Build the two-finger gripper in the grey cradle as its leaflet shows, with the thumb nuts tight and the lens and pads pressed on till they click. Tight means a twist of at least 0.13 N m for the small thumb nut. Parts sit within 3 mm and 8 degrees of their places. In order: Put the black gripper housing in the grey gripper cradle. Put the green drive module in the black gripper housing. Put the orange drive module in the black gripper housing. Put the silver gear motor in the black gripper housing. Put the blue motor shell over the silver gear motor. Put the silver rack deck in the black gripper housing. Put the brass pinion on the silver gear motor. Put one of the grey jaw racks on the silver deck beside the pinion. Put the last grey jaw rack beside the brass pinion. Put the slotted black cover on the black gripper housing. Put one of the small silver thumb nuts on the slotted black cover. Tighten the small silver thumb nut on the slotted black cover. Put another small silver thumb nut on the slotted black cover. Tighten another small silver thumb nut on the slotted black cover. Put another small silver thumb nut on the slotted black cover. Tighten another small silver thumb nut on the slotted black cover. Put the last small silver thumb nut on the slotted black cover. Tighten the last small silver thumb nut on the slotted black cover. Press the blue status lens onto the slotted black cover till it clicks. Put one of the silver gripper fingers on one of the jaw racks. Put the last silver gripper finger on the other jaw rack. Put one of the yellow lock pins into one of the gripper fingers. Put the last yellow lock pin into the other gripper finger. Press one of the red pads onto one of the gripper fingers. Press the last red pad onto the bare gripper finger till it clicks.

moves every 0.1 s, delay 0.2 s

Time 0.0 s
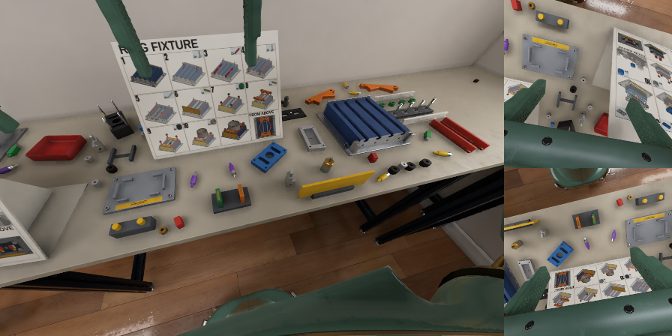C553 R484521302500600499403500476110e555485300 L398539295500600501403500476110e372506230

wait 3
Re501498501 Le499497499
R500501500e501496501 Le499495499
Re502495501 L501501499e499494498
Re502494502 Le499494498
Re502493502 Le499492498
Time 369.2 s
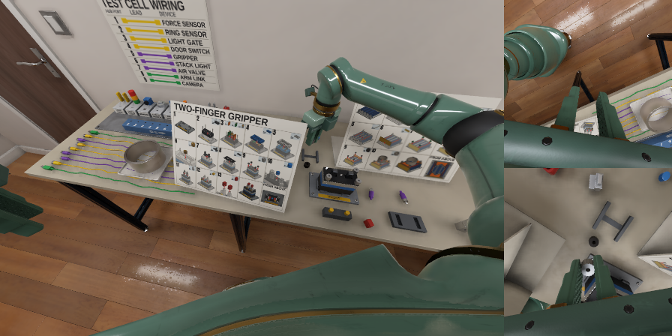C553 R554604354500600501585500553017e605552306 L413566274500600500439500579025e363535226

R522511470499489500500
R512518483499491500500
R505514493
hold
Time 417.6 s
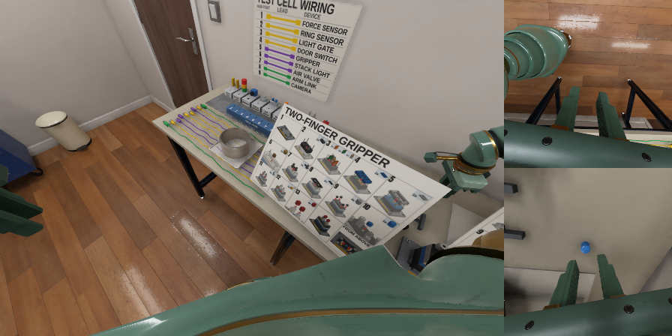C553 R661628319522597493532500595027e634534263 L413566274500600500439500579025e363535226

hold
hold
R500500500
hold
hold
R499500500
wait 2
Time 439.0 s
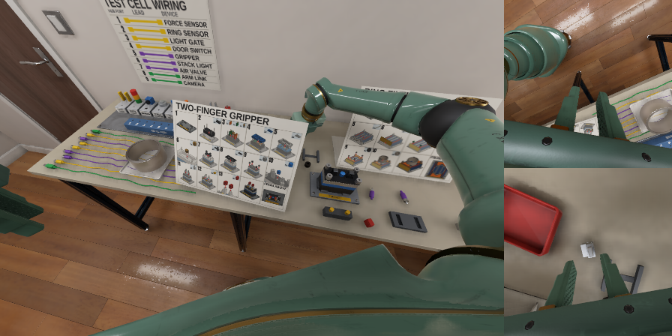C553 R548619381494597524598501520034e595550312 L413567274500600500439500579025e363535226

R498520505
R499520505
R499520504
R499518504
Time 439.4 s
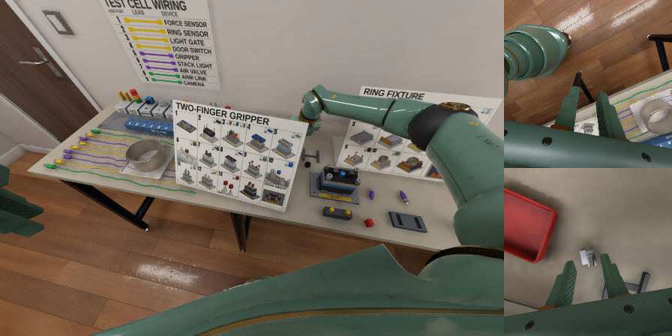C553 R548626383495597523598500520034e592553313 L413567274500600500439500579025e363535226

R499511502
hold
hold
R500499500500500500466
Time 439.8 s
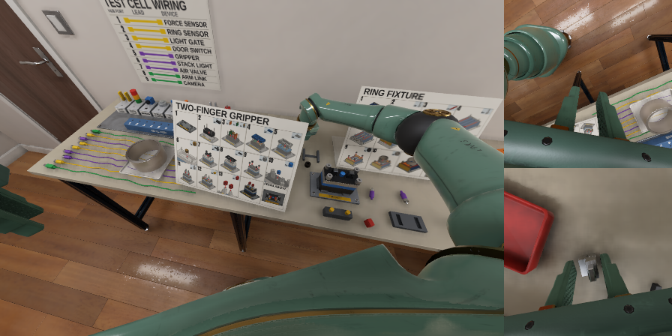C553 R548633385495597523598500520034e589557314 L413567274500600500439500579025e363535226

hold
hold
hold
hold
hold
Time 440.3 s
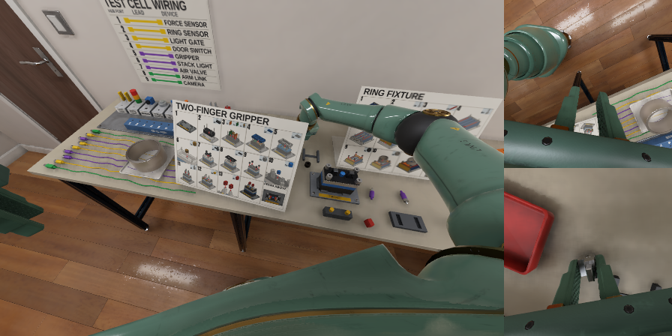C553 R548633385495597523598500520021e588557314 L413567274500600500439500579025e363535226

R500484499
R500469499500499500500
R501465499499494499500
R500469499498489498500
R500473500498485497500
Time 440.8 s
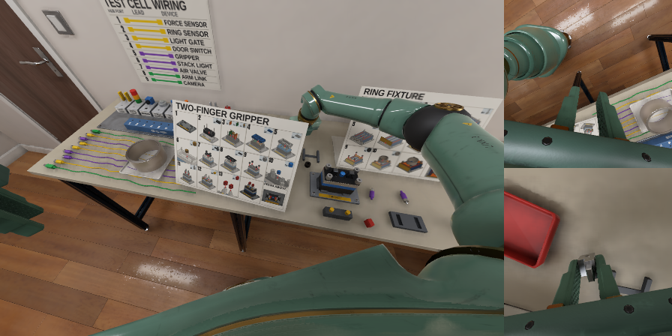C553 R548624385495597524598500522021e591554314 L413567274500600500439500579025e363535226

R500476500498482497500
R501478499498481497500
R501479498497481496500
R501481497497482496500
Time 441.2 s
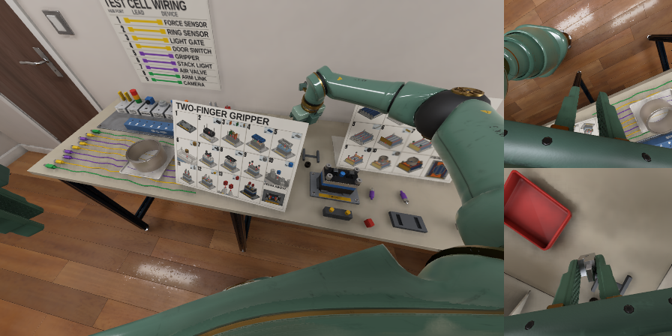C553 R548613384494598519589497545021e592547315 L413567274500600500439500579025e363535226

R501482496497482497500
R504484494498481497500
R506486492498481497500
R506490489497481497500
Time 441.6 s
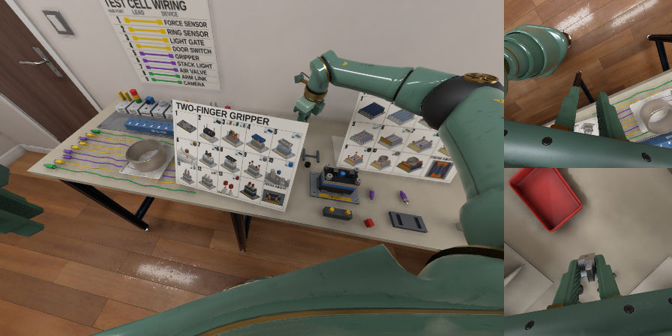C553 R548605383494599514572495569021e591542315 L413567274500600500439500579025e363535226

R507492488497481498500
R509494486497482499500
R510496483497482499500
R511498482498481499500
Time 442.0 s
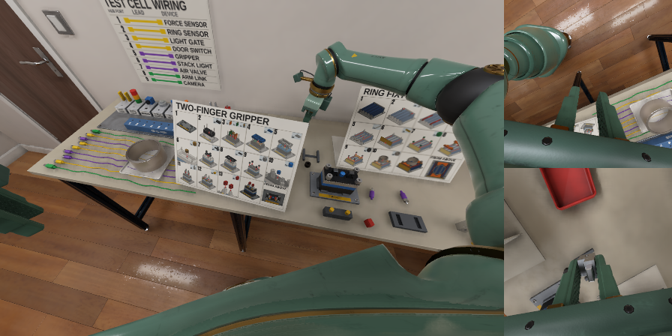C553 R551601378494599509549495587021e595538314 L413567274500600500439500579025e363535226

R511498481498481499500
R511499480497481499500
R512500481497481499500
R512500481497481499500
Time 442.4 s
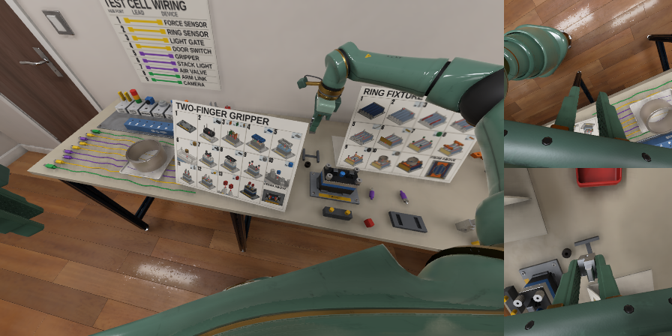C553 R556600371494600504522497597021e601536310 L413567274500600500439500579025e363535226

R512500481497481500500
R511499481497482501500
R511499480497482502500
R512500480498481502500
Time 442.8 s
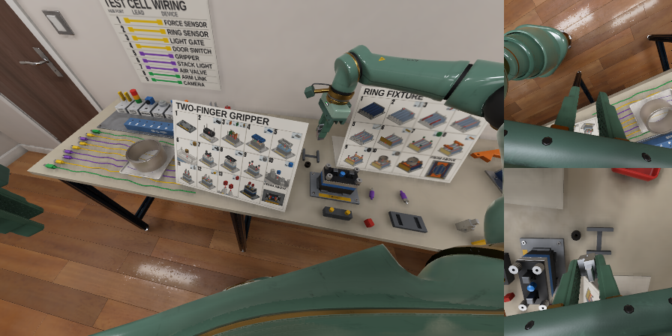C553 R561600362494600499493501600021e607535306 L413567274500600500439500579025e363535226

R512500481498481502500
R511499481497481502500
R511499481497481502500
R511500481498482502500
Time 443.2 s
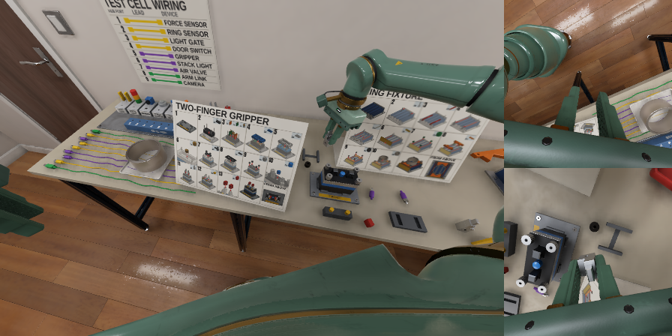C553 R566600354492599494464503593021e613535300 L413567274500600500439500579025e363535226

R512500481498482502500
R512499481497481502500
R512499481497481502500
R512500481498481502500
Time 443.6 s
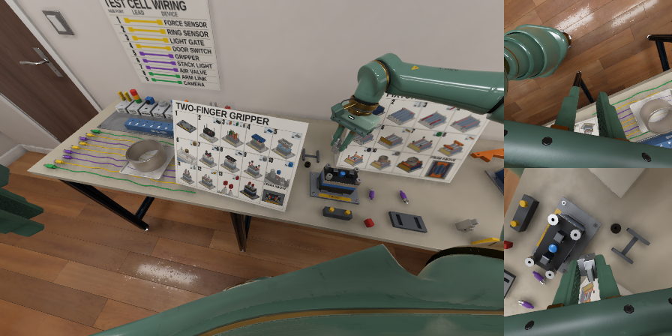C553 R571600346491599489439504579021e618535295 L413567274500600500439500579025e363535226

R512499480498481502500
R512499480497481502500
R512500481497481502500
R511501483498482502500
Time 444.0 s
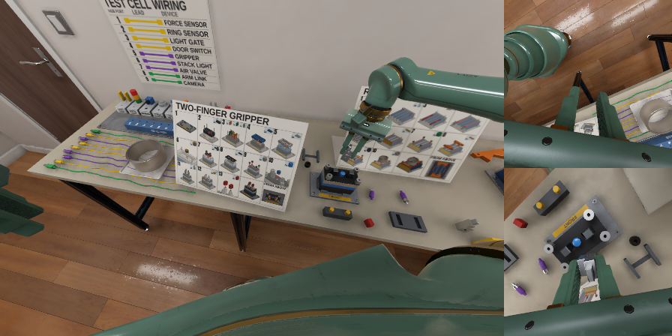C553 R576600337492598483419503558021e623535289 L413567274500600500439500579025e363535226

R510503485498482502500
R507508489497481503500
R504512493497483503500
R501509497499490502500
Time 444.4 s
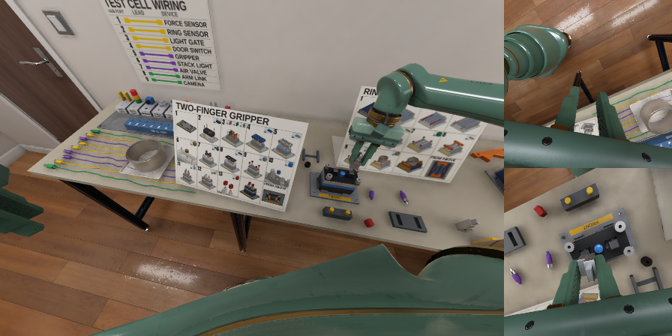C553 R581601330494597478405502533021e626536284 L413567274500600500439500579025e363535227

hold
R500499499
R500499499500500500500
R500500500
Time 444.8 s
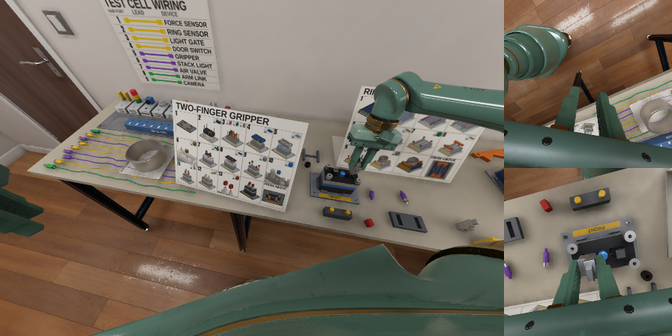C553 R582604329495597476402500520021e626536284 L413567274500600500439500579025e363535226

R500502501
R500504501
R500504500
R500503500
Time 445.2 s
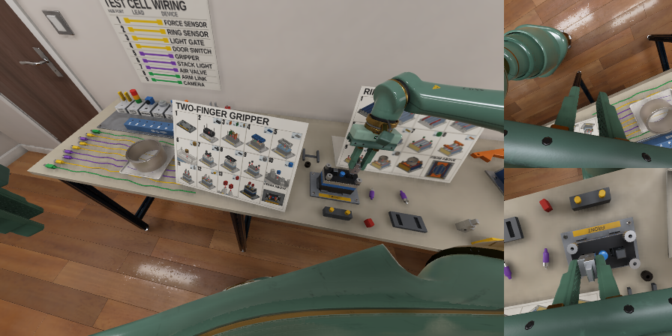C553 R582605329495597476402500520021e626536284 L413567274500600500439500579025e363535226

R500503500
R500504499
R500505499
R500505500
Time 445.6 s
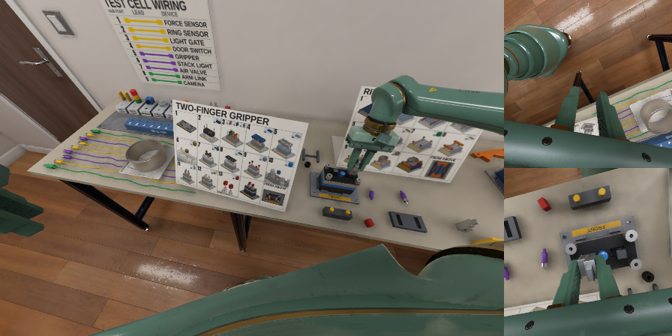C553 R582607329495597476402500520021e625537285 L413567274500600500439500579025e363535226

R500505500
R500505500
R500505500
R500505499
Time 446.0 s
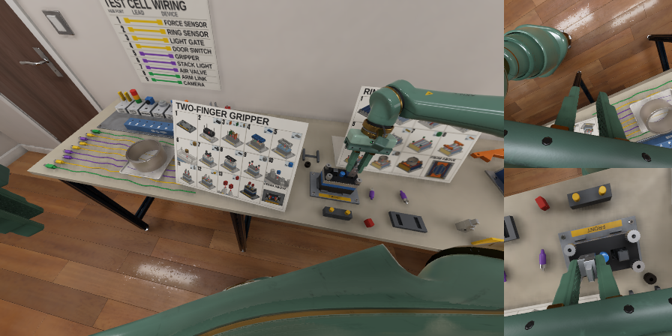C553 R581609329495597476402500520021e625537285 L413567274500600500439500579025e363535226

R500505499
R500505500e499497502
R500505500
R500504500
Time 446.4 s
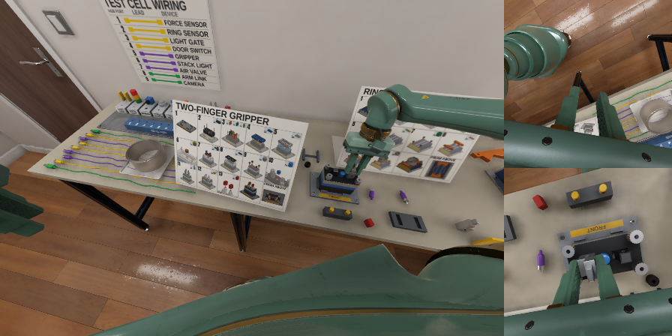C553 R581612329495597476402500520021e625538285 L413567274500600500439500579025e363535226

R500504499
hold
R500500500
hold
hold
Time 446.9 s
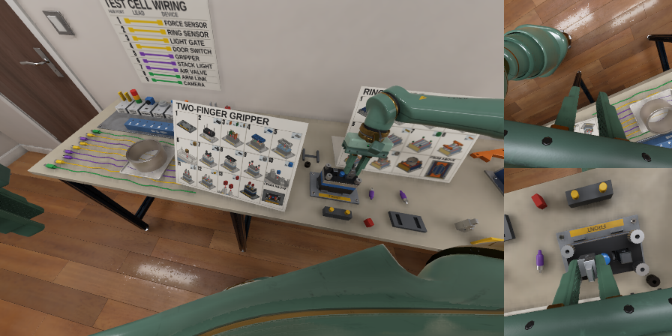C553 R581612330495597476402500520021e624537286 L413567274500600500439500579025e363536227

hold
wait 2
R501500499
R503500499
hold
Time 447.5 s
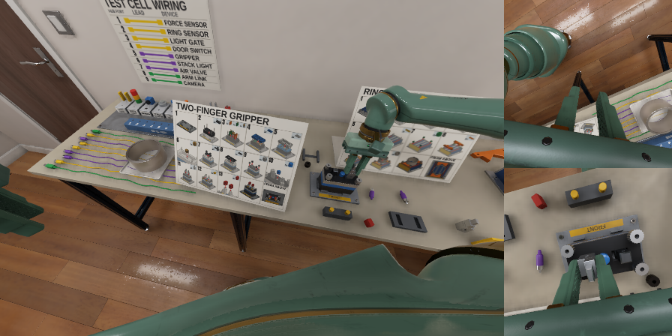C553 R581612329495597476402500520021e624537286 L413567274500600500439500579025e363535226

hold
hold
R500500500500500500515
R500500500500500500509
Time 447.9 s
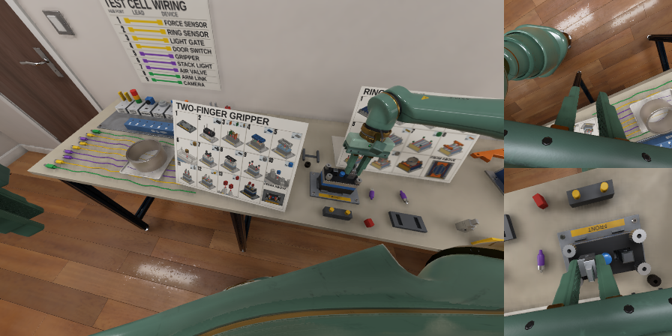C553 R582612329495597476402500520021e625537286 L413567274500600500439500579025e363535226

hold
hold
hold
R500500500500500500504
hold
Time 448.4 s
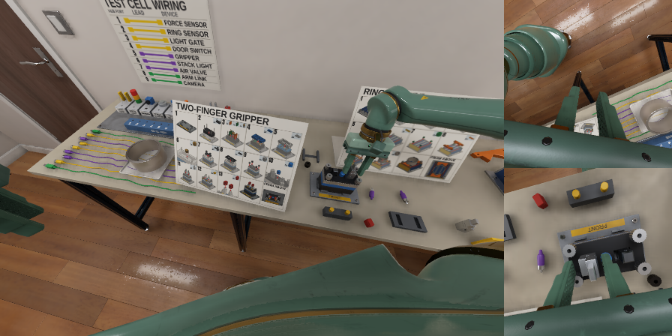C553 R582612329495597476402500520036e625537286 L413567274500600500439500579025e363535226

hold
R501488502
R502468507
R503461507500503499500
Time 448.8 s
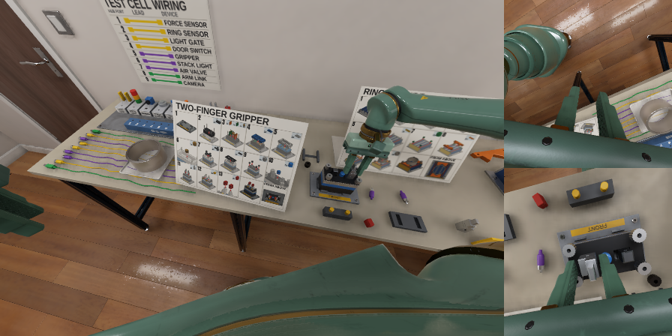C553 R582612329495597476402500520030e625537286 L413567274500600500439500579025e363535226

R506468502500508497500
R511480496500513497500
R515491493500517497500
R518497491500518496500
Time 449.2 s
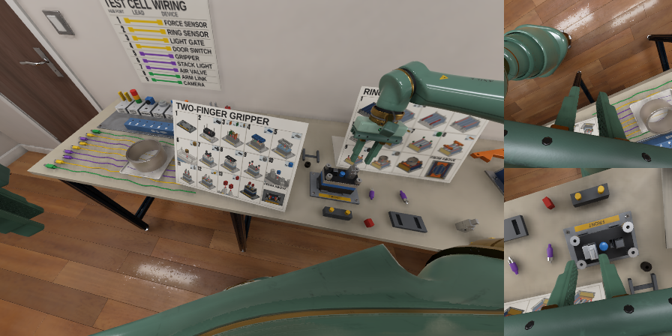C553 R584599331495597476403501526030e626534284 L413567274500600500439500579025e363535226

R520499490500518496500
R520499490501518496500
R520499490501518496500
R521500490500518497504
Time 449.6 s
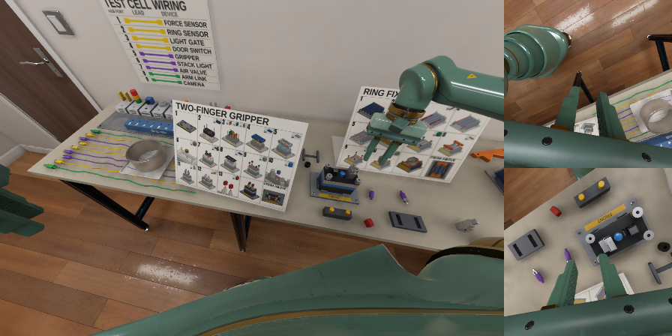C553 R590596329494597478412505547030e630536276 L413567274500600500439500579025e363535226

R521500490500518497500
R521500490500518496497
R521500490500518496500
R520500490500518496500
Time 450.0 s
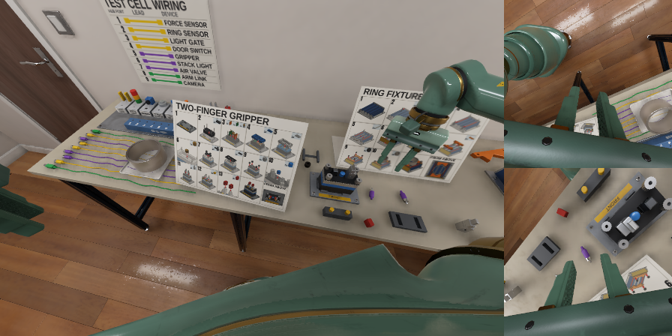C553 R600596324493598481431509572034e633538267 L413567274500600500439500579025e363535226

R520500490500517496500
R521500490500518496500e502507483
R521500490500518496500e502509484
R521500491501518496500
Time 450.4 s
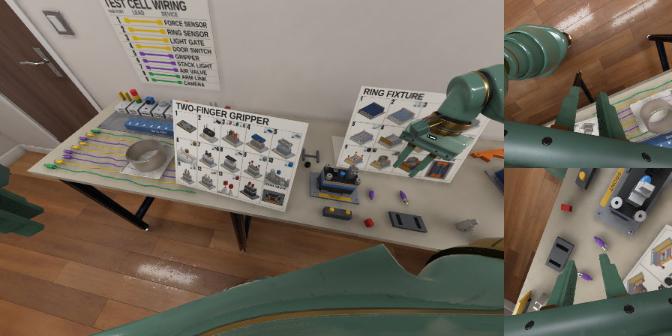C553 R609596319494598483454513588031e635540259 L413567274500600500439500579025e363535226

R521500490501518496500
R521499490500518496500
R521499490500518496500
R521500490500518496500
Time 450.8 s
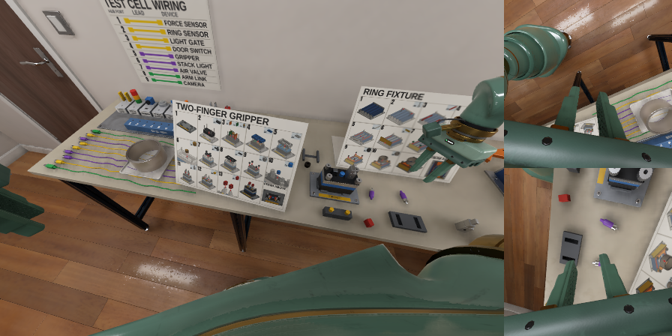C553 R619596315495599485481514597031e636544252 L413567274500600500439500579025e363536226

R521500490500518497500
R516500492500513497500
R507500496500506498500
hold
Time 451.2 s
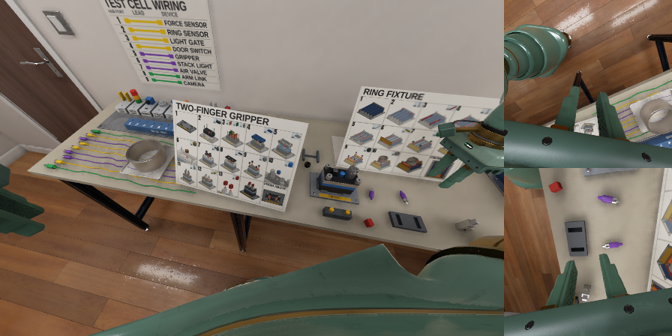C553 R628596311496599486510514599031e636545245 L413567274500600500439500579025e363536226

hold
hold
R509499496501508499500e499506496
R518499492501515497500
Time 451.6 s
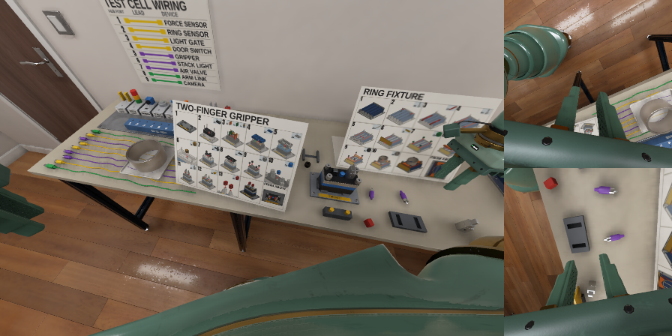C553 R630596310497599487515514598031e636545244 L413567274500600500439500579025e363536226

R522500489501518497500
R521500489500518498504
R521500490501518498500
R521500490501519497497
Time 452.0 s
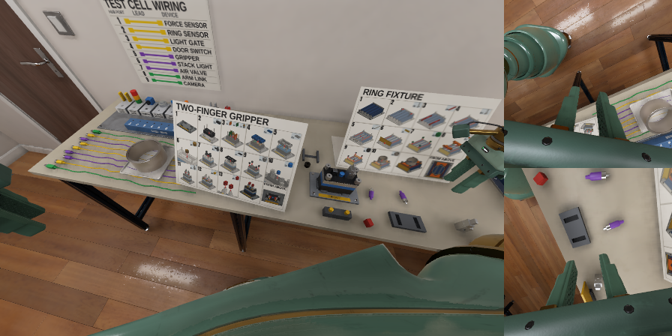C553 R636597307497599488534512593031e635547241 L413567275500600500439500579025e363536227

R521499490501519497500
R521499490501518498500
R521500490501518498500
R520500490501518498500
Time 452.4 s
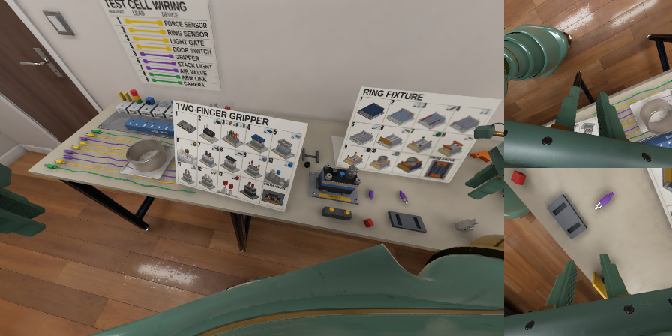C553 R645597303497599490559509580033e635548236 L413567274500600500439500579025e363536226

R520500490501518498500e500497494
R521500491501518498500e500496495
R521500491501518498500
R519501491501518497500
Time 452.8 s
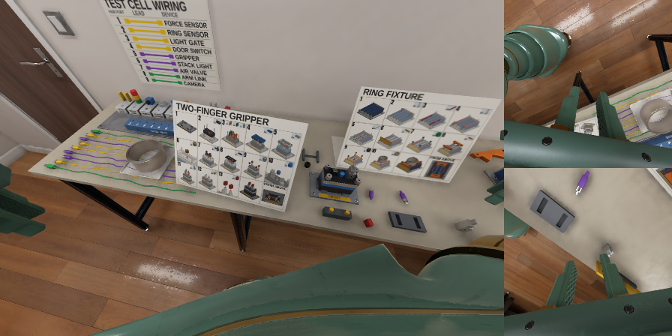C553 R654597298497600493579507561033e635548233 L413567274500600500439500579025e363536226

R517504491500518497500
R515506492501518498500e500499497
R512509494501518498500e499503497
R510512496501518498500
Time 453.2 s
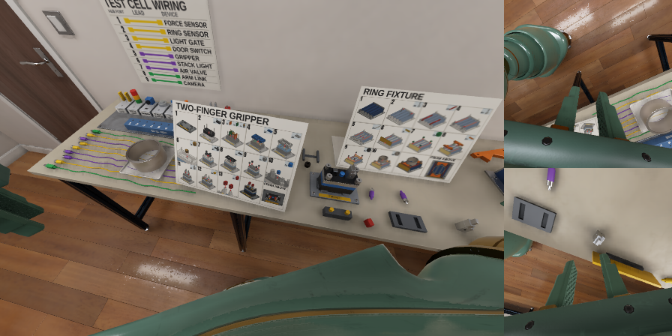C553 R663597294498600494593504536033e634548231 L413567274500600500439500579025e363535227

R508514497501518499500
R505517498501518499500
R502520499502519499500e498508497
R500521499502518499504
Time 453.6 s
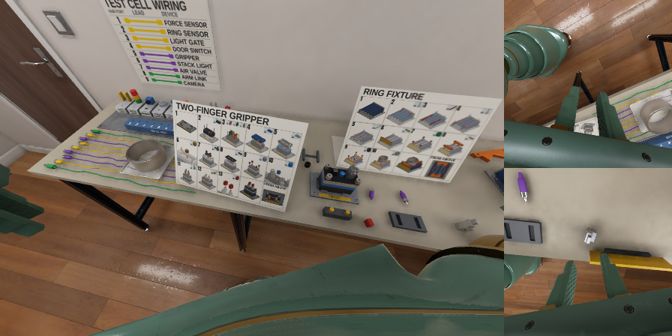C553 R668602292499600496600502509033e634550230 L413567274500600500439500579025e363535226

R500522499502518499500
R500522501502518499497
R500522501501518499500
R500520500501516499500e497509499
